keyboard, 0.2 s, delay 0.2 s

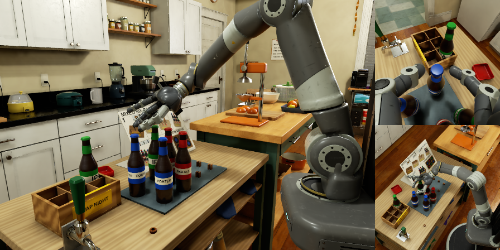R -165 205 883, -73 59 -35, -43 0 90, 44, tips 0 -35 176, 30 125 157, 0 32 178, -30 124 157. Base. Camera 475, 0 23 97, 100 1 0

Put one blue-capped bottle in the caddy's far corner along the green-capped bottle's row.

> a4 f7 s2
